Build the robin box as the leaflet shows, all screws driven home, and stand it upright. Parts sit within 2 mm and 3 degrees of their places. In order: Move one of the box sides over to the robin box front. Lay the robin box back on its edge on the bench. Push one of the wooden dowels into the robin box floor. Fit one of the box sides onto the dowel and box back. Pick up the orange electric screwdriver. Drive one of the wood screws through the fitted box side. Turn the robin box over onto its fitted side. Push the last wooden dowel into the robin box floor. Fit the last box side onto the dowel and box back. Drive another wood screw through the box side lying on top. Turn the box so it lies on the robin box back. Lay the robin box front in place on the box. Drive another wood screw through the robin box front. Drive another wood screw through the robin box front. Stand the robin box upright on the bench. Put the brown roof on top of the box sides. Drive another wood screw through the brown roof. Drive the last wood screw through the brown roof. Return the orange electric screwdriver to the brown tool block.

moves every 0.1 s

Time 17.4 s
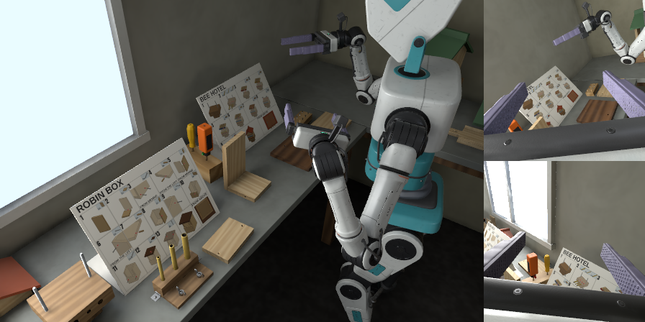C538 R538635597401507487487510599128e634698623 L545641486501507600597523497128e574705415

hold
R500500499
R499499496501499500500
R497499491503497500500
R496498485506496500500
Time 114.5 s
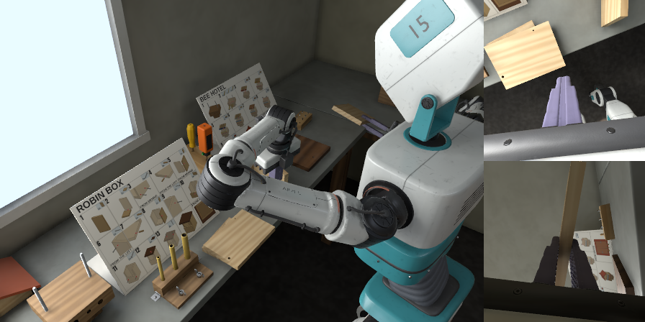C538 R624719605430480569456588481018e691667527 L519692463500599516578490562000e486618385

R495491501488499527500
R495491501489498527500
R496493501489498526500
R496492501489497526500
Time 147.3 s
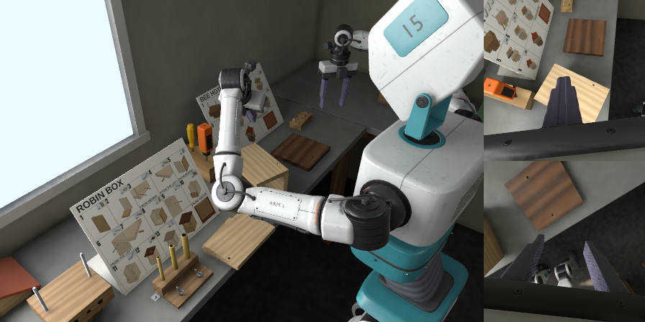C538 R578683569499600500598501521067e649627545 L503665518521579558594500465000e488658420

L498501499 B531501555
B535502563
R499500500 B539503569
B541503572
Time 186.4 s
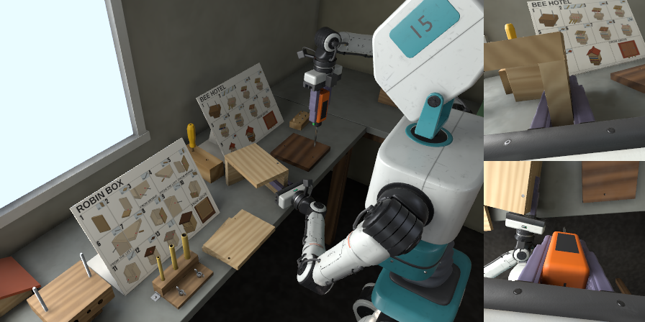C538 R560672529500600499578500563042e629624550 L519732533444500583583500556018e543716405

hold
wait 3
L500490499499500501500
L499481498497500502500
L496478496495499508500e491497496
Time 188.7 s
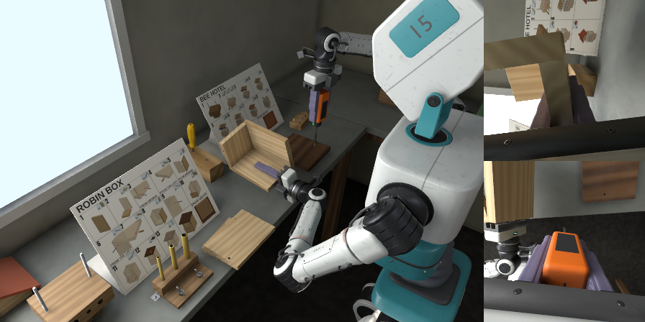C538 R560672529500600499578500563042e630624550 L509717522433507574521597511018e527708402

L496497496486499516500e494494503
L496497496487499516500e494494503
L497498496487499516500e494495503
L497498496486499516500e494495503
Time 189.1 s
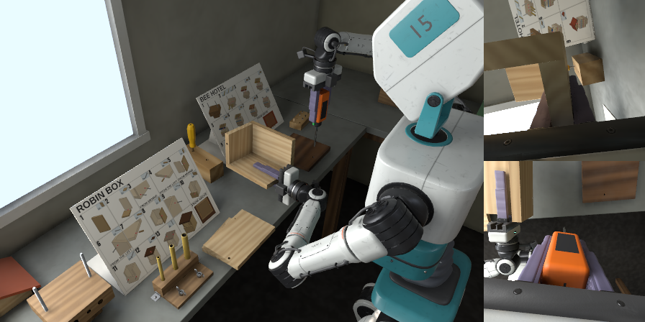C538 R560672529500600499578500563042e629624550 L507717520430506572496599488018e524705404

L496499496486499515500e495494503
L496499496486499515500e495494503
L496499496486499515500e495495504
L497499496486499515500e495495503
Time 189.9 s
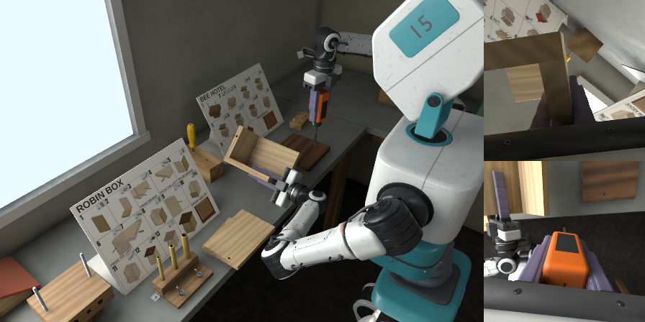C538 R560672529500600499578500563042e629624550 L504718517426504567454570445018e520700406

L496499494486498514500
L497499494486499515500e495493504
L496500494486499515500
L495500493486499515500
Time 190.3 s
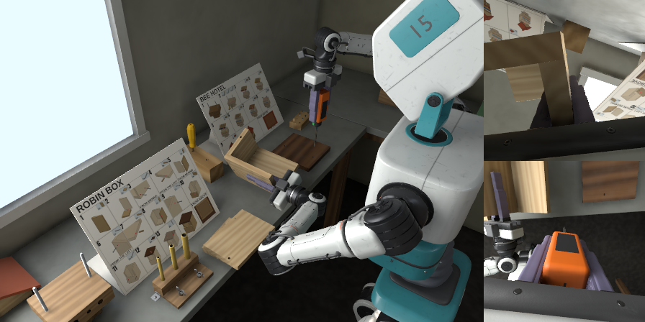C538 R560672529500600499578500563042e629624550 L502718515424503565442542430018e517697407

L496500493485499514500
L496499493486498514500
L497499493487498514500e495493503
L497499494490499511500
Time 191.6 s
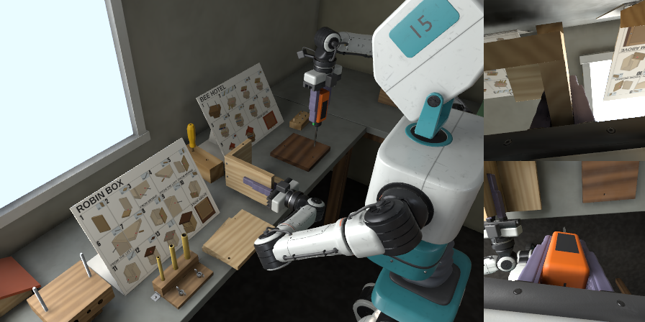C538 R560672529500600499578500563042e629624550 L499721510422500562438501422018e515695408

L501519499
L501513499
L501506500
hold
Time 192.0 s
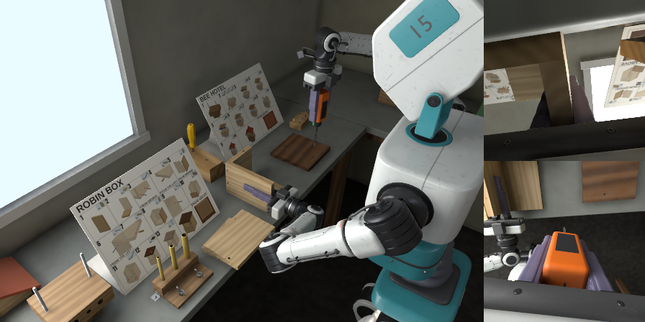C538 R560672529500600499578500563042e629624550 L500727510422500562438500422018e518698408

hold
L500499500501500500500
hold
hold
hold
L500500500500500500526
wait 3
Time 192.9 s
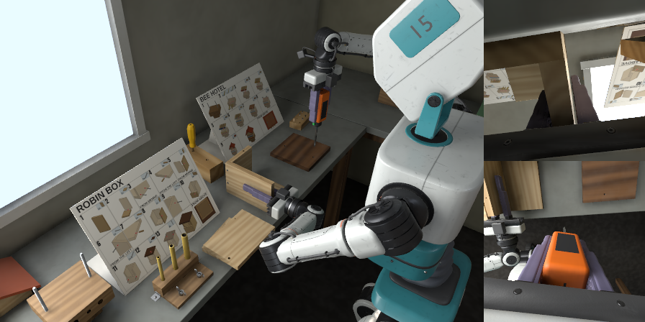C538 R560672529500600499578500563042e629624550 L500727510422500562438500422034e518698408

hold
hold
L501500499
L508501494
L516501487
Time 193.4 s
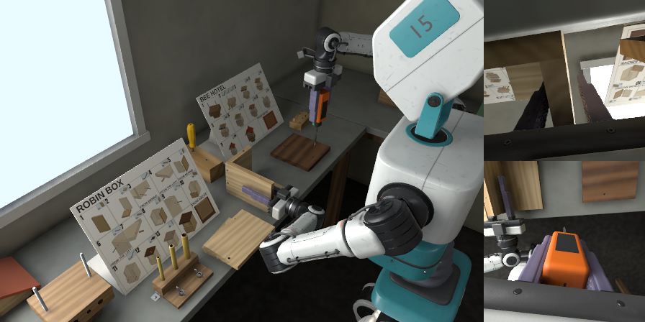C538 R560672529500600499578500563042e630624550 L501727509422500562438500422044e518698408

L525501480
L532500474500500501500e504508490
L536500472e506509492
L535500473e510513489
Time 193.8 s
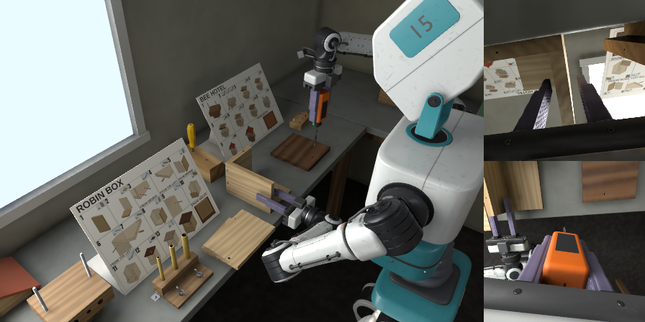C538 R560672529500600499578500563042e630624550 L514728499422500563437500422044e520702403

L529500478e513516486
L521499484e512513489
L511500491
L504500497
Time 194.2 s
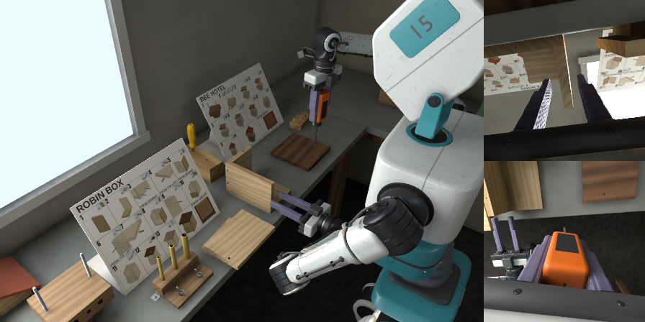C538 R560672529500600499578500563042e630624550 L524728491422500562438500422044e524707399

hold
L500500500
L500499500
L500490500e501502494
L500478500e500502492
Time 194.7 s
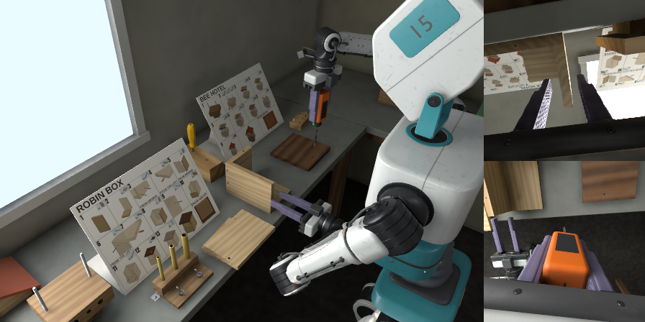C538 R560672529500600499578500563042e629624550 L524726491422500562438500422044e525707398

L500464500e497499493
L500452500e497499495
L500446500e500501496
L500444500e501501501
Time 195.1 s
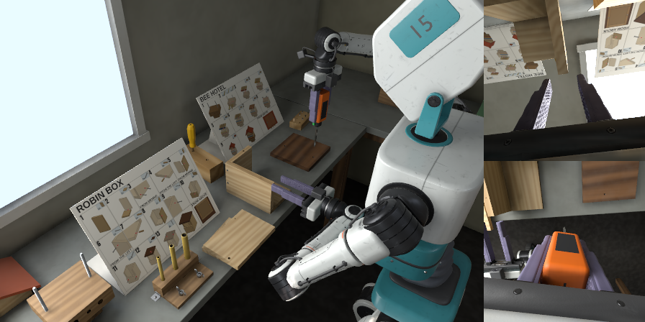C538 R560672529500600499578500563042e630624550 L524706491422500562438500422044e524707395

L500444500e503501506
L498445500e504501510
L484458501e494494504
L467475502
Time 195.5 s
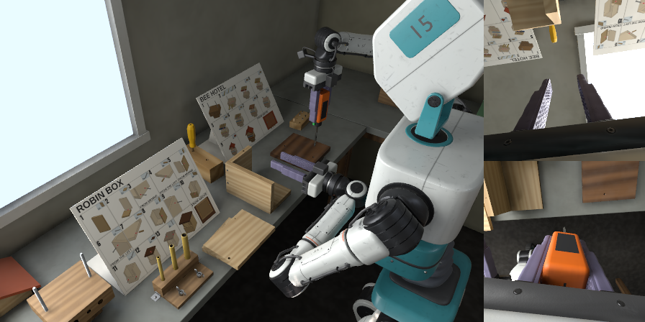C538 R560672529500600499578500563042e629624550 L521684491422500562438500422044e524707398

L464490502
L472500501
L484502501
hold
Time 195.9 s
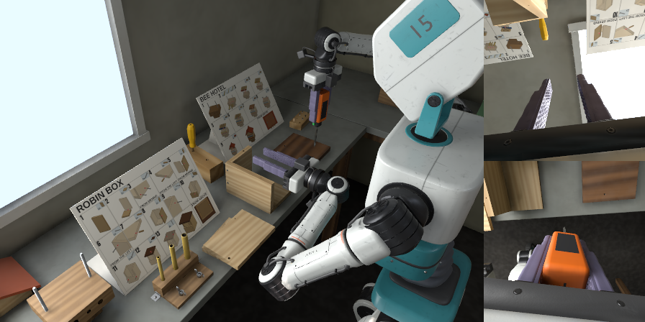C538 R560672529500600499578500563042e630624550 L509682492422500562438500422044e517703393

hold
hold
B501500498
B504500487
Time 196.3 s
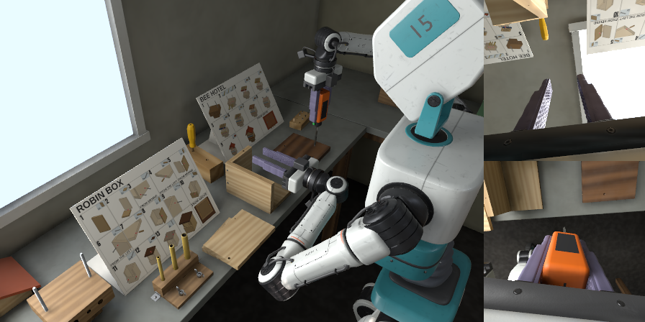C538 R561672529500600499578500563042e630624550 L509682493422499563437500422044e517703393

B508500472
R501499501 B513500456
L501500501 B517499445
R501499501 B519499437
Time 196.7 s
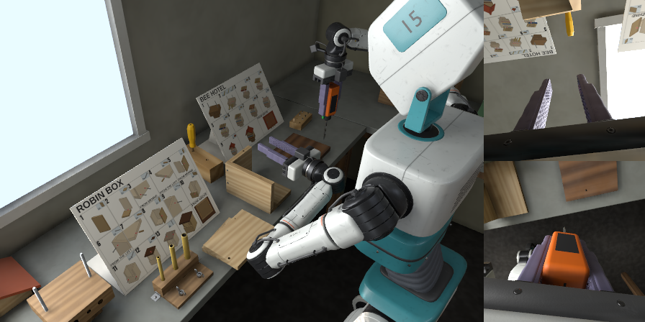C538 R572672540500600499586500551042e642624551 L516682512432500573427500432044e511703409

L500500501 B520499434
B519499435
L500500500 B517499441
B514499451
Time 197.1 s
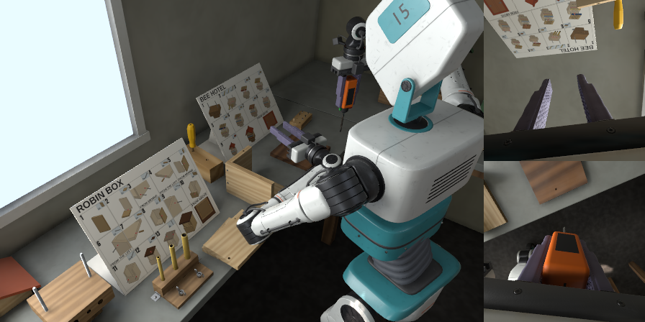C538 R590672552500600499594500533042e661624549 L529682536447500585415500447044e504703436

B511499464
R499499499 B506500480
L499500499
B500500500
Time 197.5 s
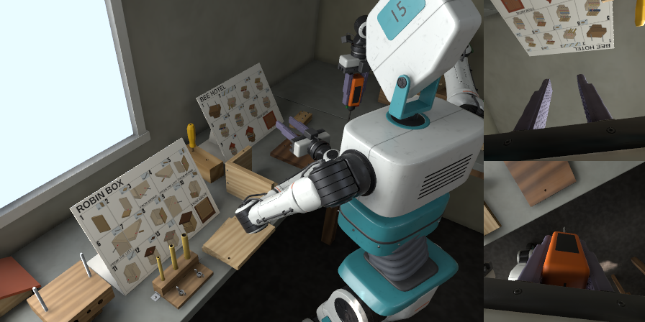C538 R595672555500600499596500528042e667624548 L533682541452500588412500452044e503703446

R499498499 B500500498
L500500500 B501500495
B502500494
B503500492
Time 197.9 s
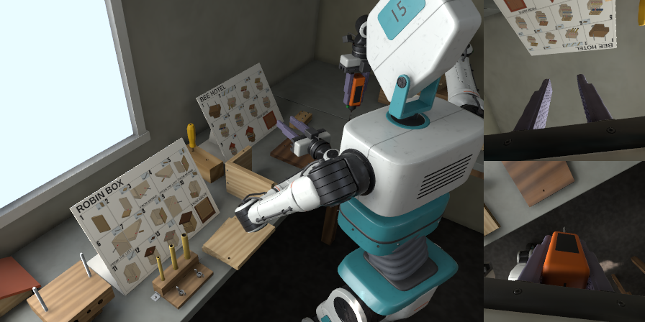C538 R596672555500600499596500527042e668624548 L534682543453500588412500453044e503703447

B503500490
B503500489
B504500488
B504500487
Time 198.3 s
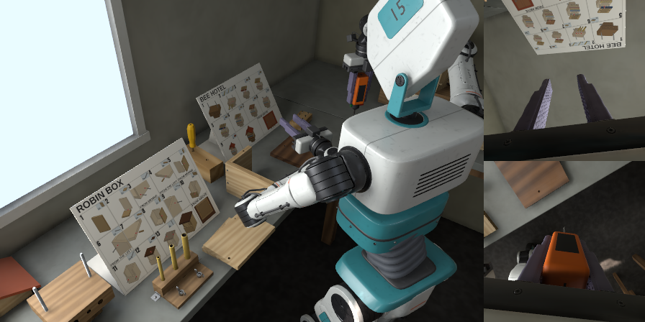C538 R600672557500600499597500523042e671624547 L537682546457500590410500457044e502703452

B504500486
B505500485
B505500484
B505499484
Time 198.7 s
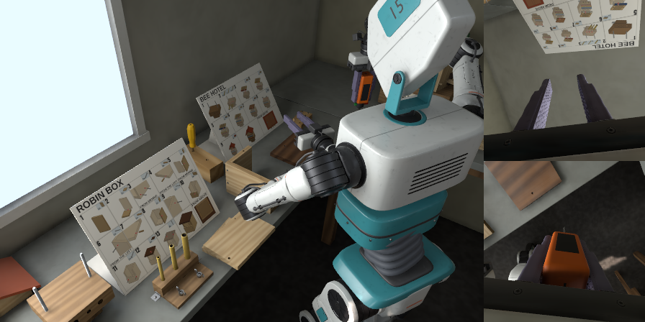C538 R605672559500600499598500519042e675624545 L542682552461500592408500461044e502703459

B505499484
B505500483
B505500483
B505500483
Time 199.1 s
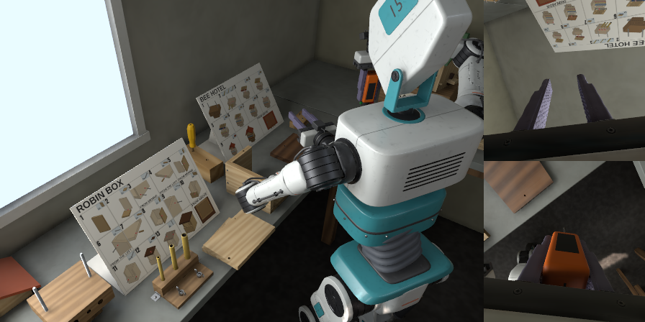C538 R610672561500600499599500513042e680624543 L547682557466500594406500466044e503703466

B505500483
B505500483
B504500484
B504500485
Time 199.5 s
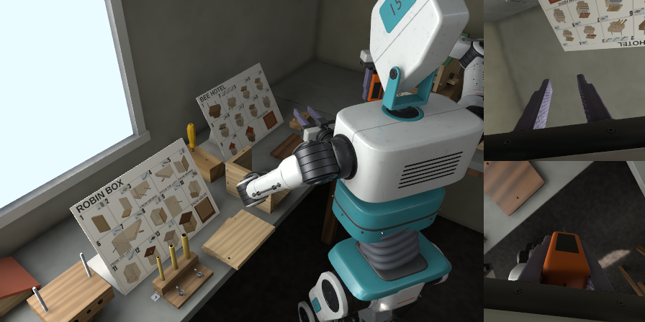C538 R616672562500600499600500508042e685624541 L553682561471500596404500471044e504703473

B504500486
B504500487
B504500488
B504500489
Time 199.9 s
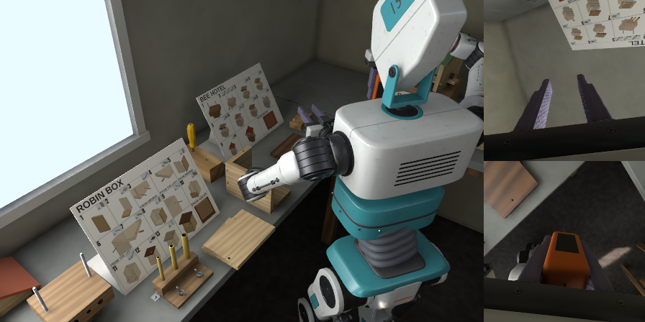C538 R620672563500600499600500504042e688624539 L557682565474500597403500474044e504703479

B503500491
B502500492
B502500494
B501500495
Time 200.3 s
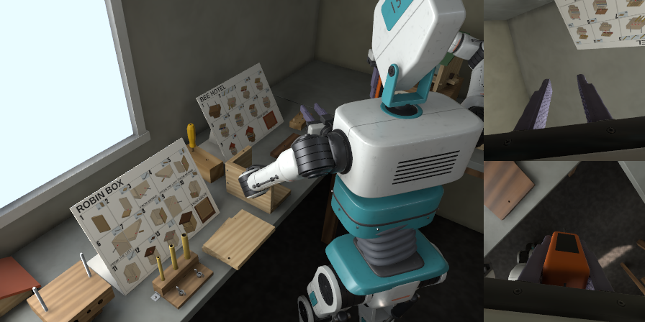C538 R622672564500600499600500502042e690624538 L559682567477500597403500477044e505703483

B501500497
hold
B500500499
hold
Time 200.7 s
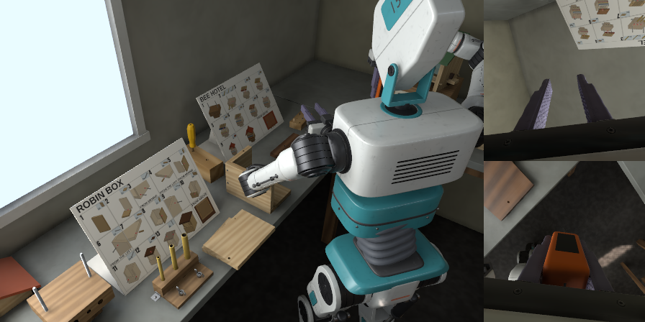C538 R623672564500600499600500501042e691624538 L560682567477500597403500477044e505703483

B500500499
B501500498
B501500497
B501500497
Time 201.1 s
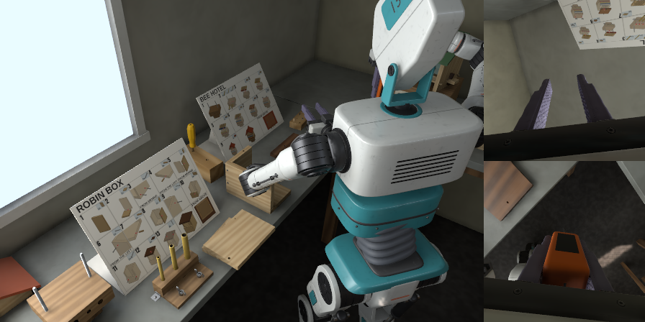C538 R624672564500600499600500501042e691624538 L561682568478500598402500478044e505703484

B501500497
B501500496
B501500495
B502500495
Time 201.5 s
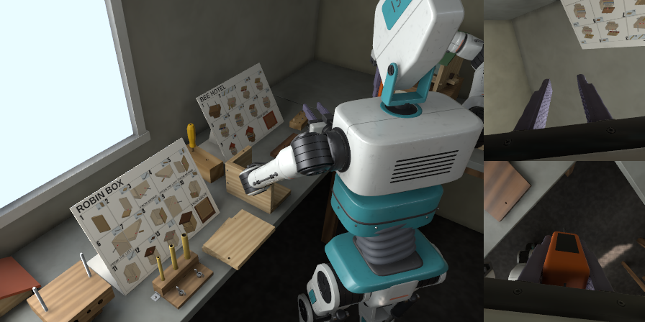C538 R625672564500600499600500499042e692624537 L562682569479500598402500479044e506703486

B502500495
B502500494
B502500494
B502500493
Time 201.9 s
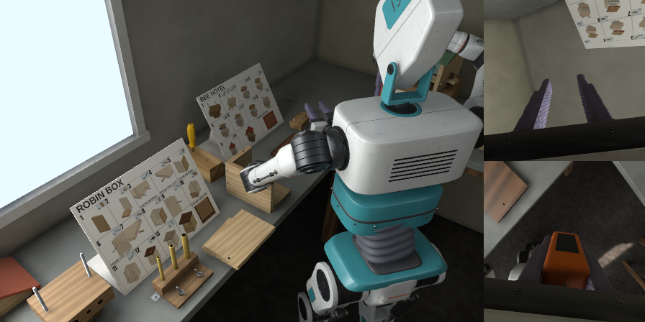C538 R627672564500600499600500498042e694624536 L564682570481500598402500481044e506703488

B502500493
B502500493
B502500492
B502500492
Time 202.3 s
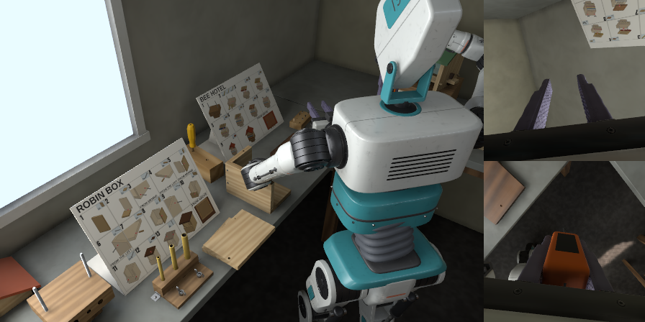C538 R630672565500600499600500495042e696624535 L567682572483500599401500483044e507703492

B503500492
B503500491
B502500491
B502500492
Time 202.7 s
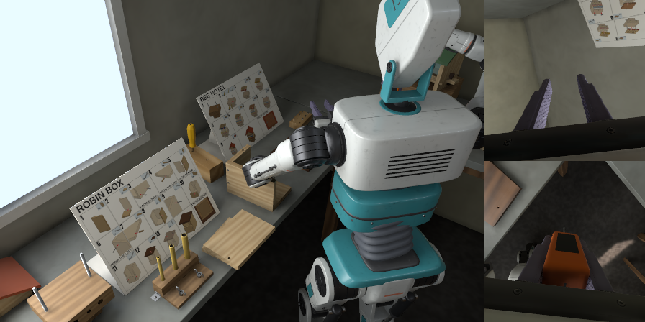C538 R633672565500600499600500493042e698624533 L570682574486500599401500486044e508703495

B503500492
B503500491
B503500491
B502500491
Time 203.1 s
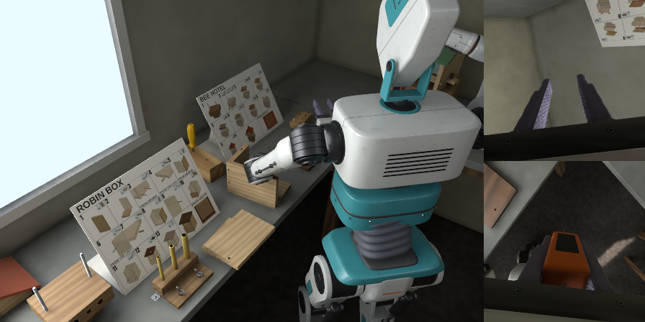C538 R636672565500600499599500490042e700624532 L573682576489500599401500489044e509703499

B502500491
B502500492
B503500492
B503500492
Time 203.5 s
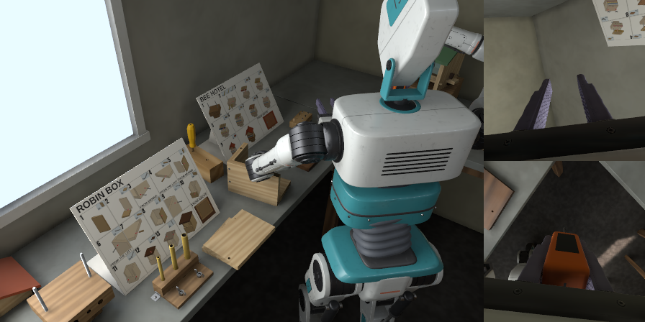C538 R639672565500600499599500487042e702624530 L576682578491500600400500491044e510703502

B502500492
B502500493
B502500493
B502500493
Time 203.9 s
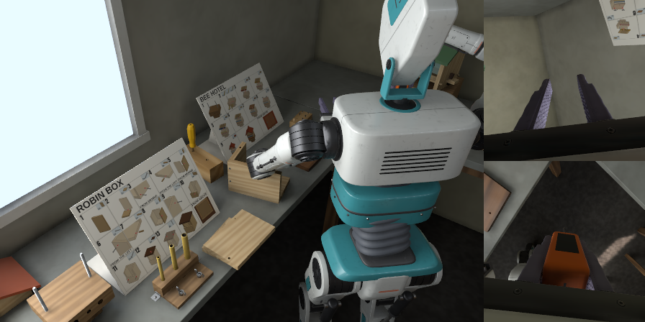C538 R641672565500600499599500485042e703624529 L579682579493500600400500493044e511703505

B502500494
B502500494
B502500494
B502500495
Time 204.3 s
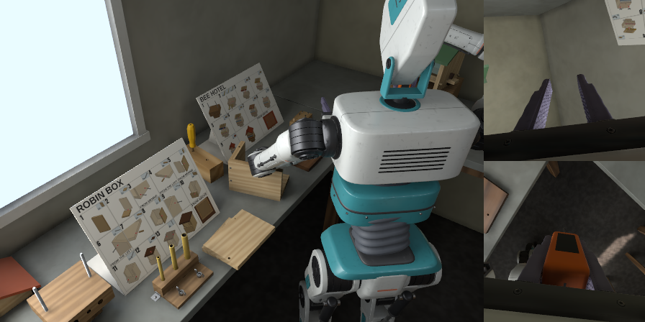C538 R643672565500600499599500483042e705624528 L582682580495500600400500495044e512703508

B501500496
B501500496
B501500496
hold
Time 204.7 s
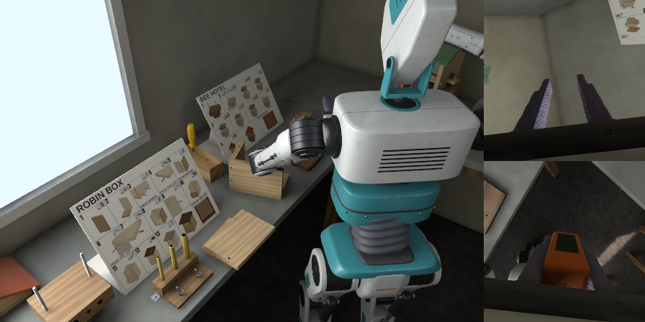C538 R644671565500600500598500482042e706624527 L583682581496499600400500496044e513702509

B501500498
B498499508
B495498519
B496498516
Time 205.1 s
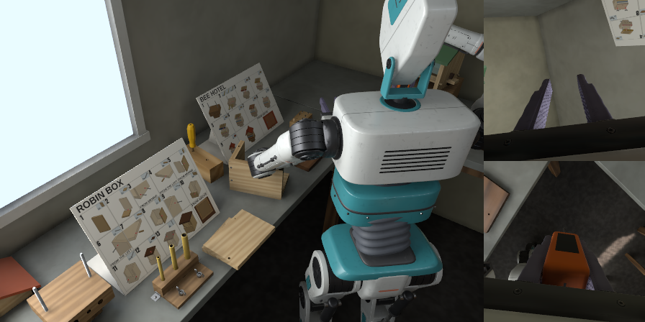C538 R641672566500600499599500485042e704624529 L579682579493500600400500493044e512703506

hold
hold
hold
hold
